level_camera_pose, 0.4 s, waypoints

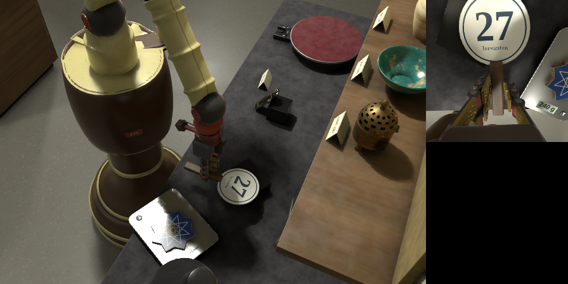R -23 1086 731, -3 100 1, -42 0 -91, 23. Camera 1167, -1 79 61, 100 1 0
R494772433497600501458500409023

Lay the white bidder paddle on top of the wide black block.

R513773436500600501458501409000
